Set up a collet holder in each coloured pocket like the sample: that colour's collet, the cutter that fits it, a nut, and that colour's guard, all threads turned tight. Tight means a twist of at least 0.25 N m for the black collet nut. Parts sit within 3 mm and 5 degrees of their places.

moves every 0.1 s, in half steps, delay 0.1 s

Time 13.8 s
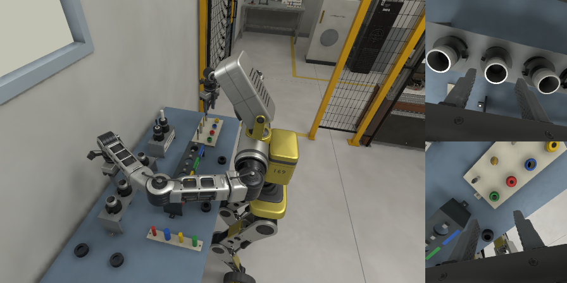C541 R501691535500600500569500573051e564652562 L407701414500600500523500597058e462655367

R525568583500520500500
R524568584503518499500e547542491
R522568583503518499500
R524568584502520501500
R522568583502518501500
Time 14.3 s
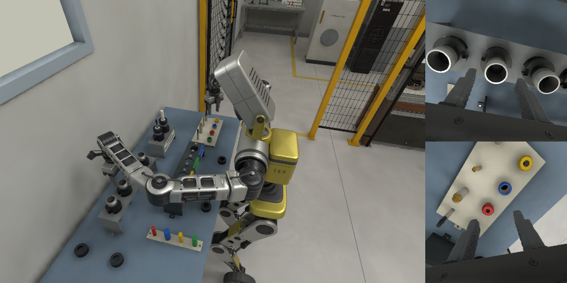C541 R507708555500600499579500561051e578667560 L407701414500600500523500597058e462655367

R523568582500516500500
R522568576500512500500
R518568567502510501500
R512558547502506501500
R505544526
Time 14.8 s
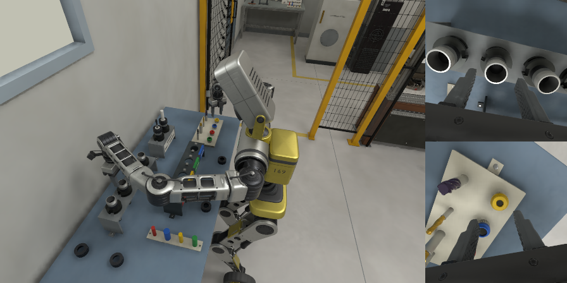C541 R514728577500600499587500549051e583670558 L407701414500600500523500597058e462655367

R501522510
hold
R500500500
R500500500500502500500
L499500502
hold
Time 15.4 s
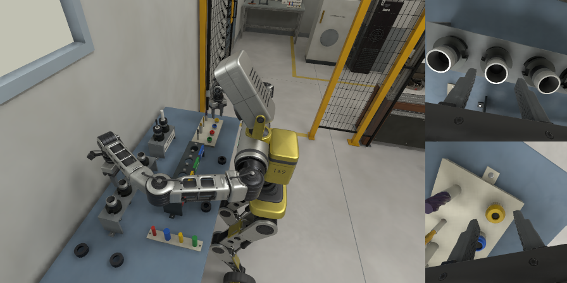C541 R514732579500600500588500548051e583669558 L407701414500600500523500597058e462655367

hold
L499518497
L499536497
L499548497
L499546502
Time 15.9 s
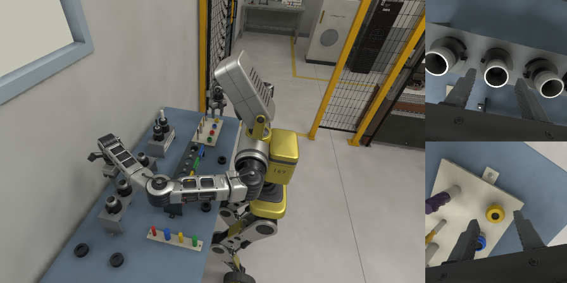C541 R514732579500600500588500548051e583669558 L407705414500600500523500597058e462657367

L502538501
L500524500
L500512500
hold
L500500500
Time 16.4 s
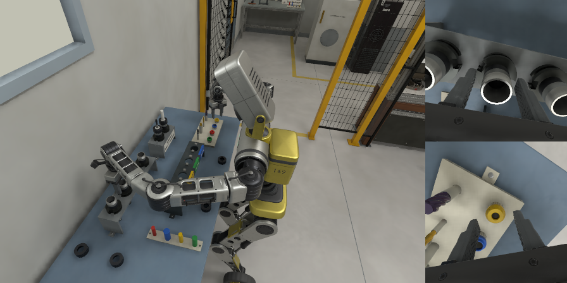C541 R514732579500600500588500548051e583669558 L407713414500600500523500597058e462661367

L500500500500500500470
hold
hold
hold
L500496500
L500480500
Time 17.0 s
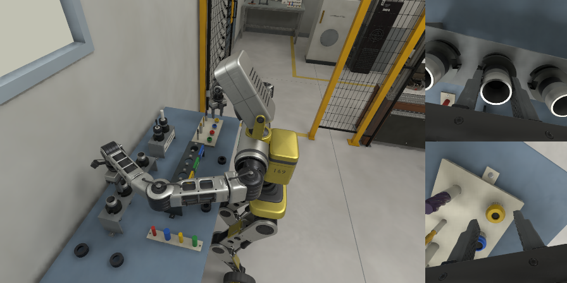C541 R514732579500600500588500548051e583669558 L407713414500600500523500597040e462661367

L500456500
L500418500
L502392501
L502382504
L509392505502500501500
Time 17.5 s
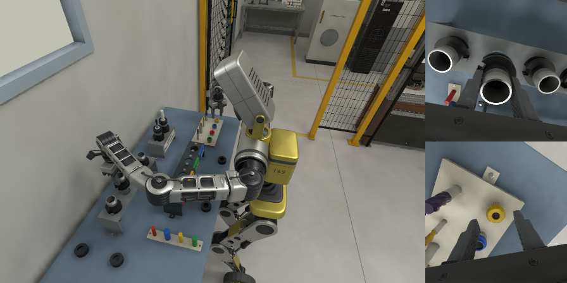C541 R514732579500600500588500548051e583669558 L407698414500600500523500597039e462655368

L536416514502496501500
L564440525500492500500
L584460534500488500500e511476469
L596474539500486500500e512478468
L602486540500484500500e510482476
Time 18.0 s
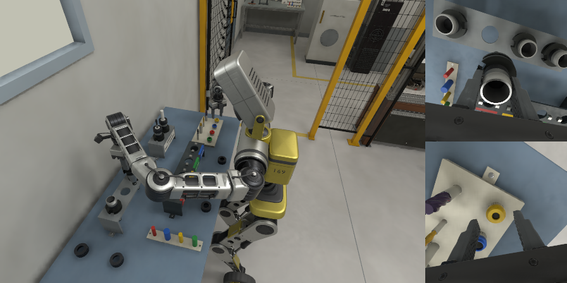C541 R514732579500600500588500548051e583669558 L421682419500600500516500599040e463646365

Re499492502 L601486542500482500500e508488484
L599486541500482500500e505490491
L599486541501484498500e503486502
L601488542501484498500e502484508
L601488542500484500500e500482519
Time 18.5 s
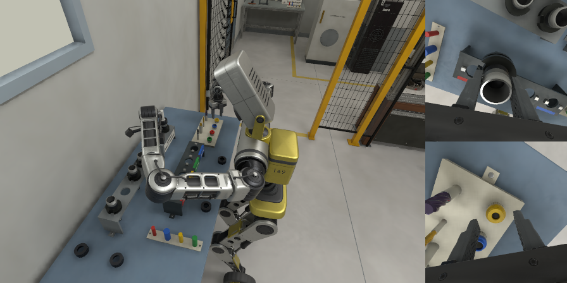C541 R514732579500600500588500548051e583668558 L447680430500600500501500600040e465643362

L596490541500484500500e500482523
L588498536500484500500e499484525
L563508526501488498500e498494520
L537514515501494498500e498500511
L515512507e500500504
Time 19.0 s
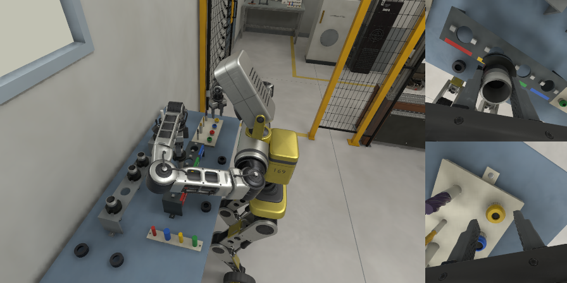C541 R514732579500600500588500548051e583668558 L468681439500600500489500599040e465639367

hold
hold
hold
R501518498 L500500500
R499534497 L500510500
R501536498 L500530500
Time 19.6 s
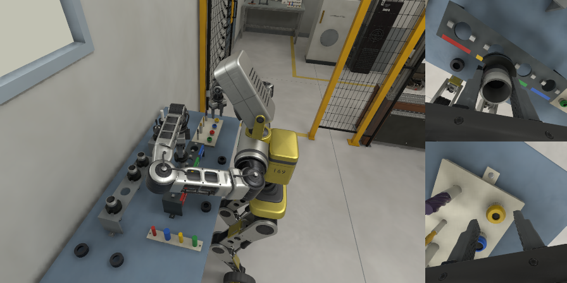C541 R514733579500600500588500548051e583668558 L469684439500600500489500599040e464640368

R501526498 L500548500
R501514498 L501562498
R500504500 L501564498
L502558501
L502548501
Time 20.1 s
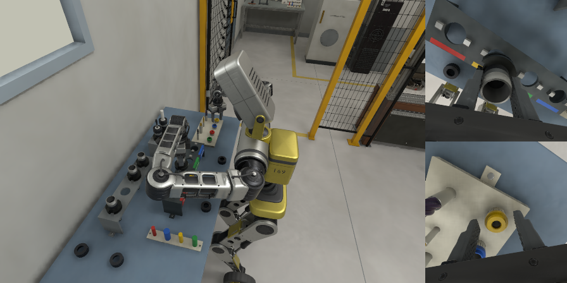C541 R514739578500600500588500548051e581667559 L469699439500600500489500599040e463648367

L502534501
L501520498
L500508500
L500500500
hold
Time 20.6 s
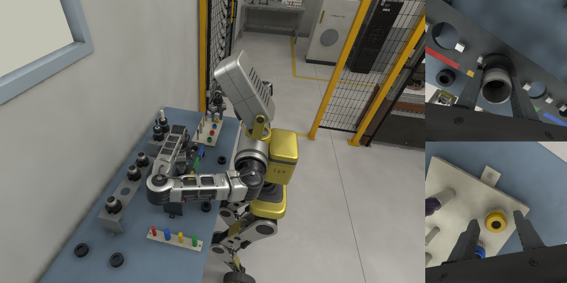C541 R514739578500600500588500548051e582667559 L469709439500600500489500599040e462653367

hold
hold
hold
L502492501
L503492499
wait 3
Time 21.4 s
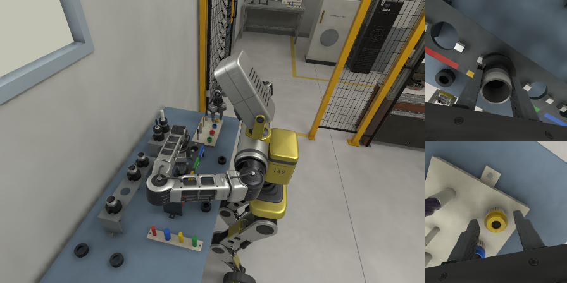C541 R514739578500600500588500548051e582667559 L469709439500600500489500599040e462654367

L502494501
L502498501499498502500
L502500501
L500500500500500500500
hold
hold
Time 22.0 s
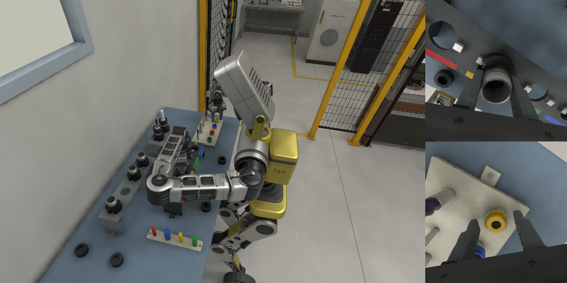C541 R514739578500600500588500548051e582667559 L469711439500600500488500599040e462654367

L500492500
hold
L500494500
L500498500
L500502500
L500502500
L500502500
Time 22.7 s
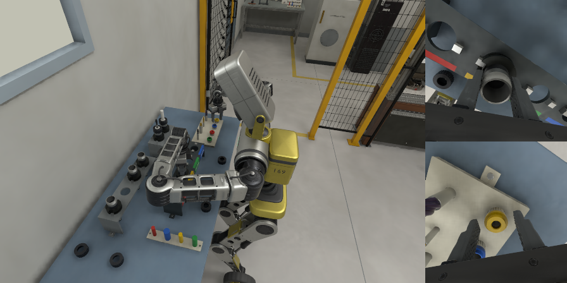C541 R514739578500600500588500548051e582667559 L469712439500600500488500599040e462655367

hold
R500500500500500500470 L502504501500500500513
hold
hold
hold
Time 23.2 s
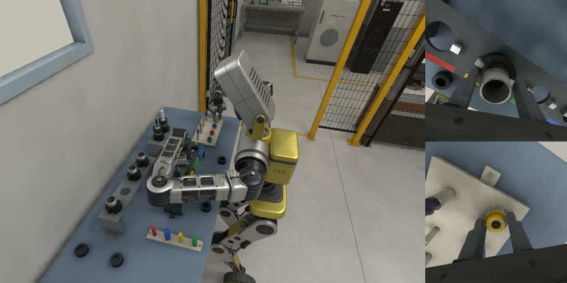C541 R514739578500600500588500548032e581667559 L469713439500600500488500599053e462656367

R500498500 L501498498
R500480500 L500480500
R499456495 L498458499500500500506
R491440472502498501500 L494440494e506460494
R482436445500496500500 L485434486e508460486
R475446422500492500500 L457444470500502500500
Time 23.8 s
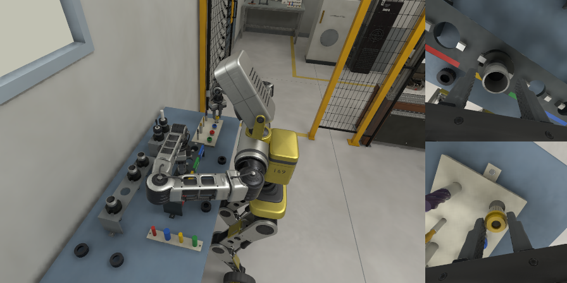C541 R513732576500600500588500548032e583668558 L469706439500600500488500599059e462651367

R469460407500488500500 L433464453
R467470399501486498500 L418482442500504500500
R468472397498484499500 L413494439500506500500
R468474397498482499500 L411500438
R467472399498480499500 L413500439499504502500
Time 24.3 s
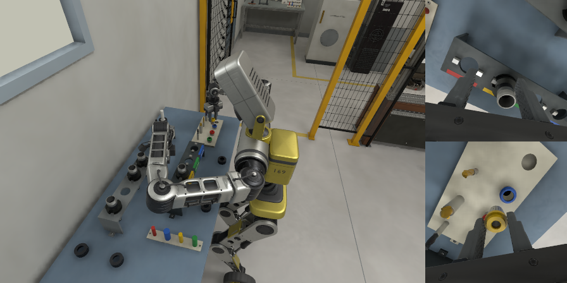C541 R506721552500600501582500557032e577665560 L452697427500600501492499600059e465649356

R467472399500480500500 L414500437499506502500
R467474399499480502500 L414500437499506502500
R467474396497480501500e417456502 L411500438499506502500
R467474396497480501500 L411498438500506500500
R466472401500480500500 L413498439500506500500
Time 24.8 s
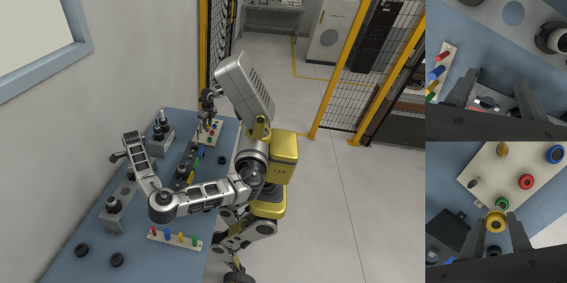C541 R497714525500600500570500571032e558656562 L428697410500600500496500600059e467651350

R467472399500478500500 L415500440499506502500
R467472399499478502500 L417504443
R467474399497480501500 L424508448499504502500
R466474398498480499500e399456447 L444518464
R466472398498480499500e404456435 L467524480
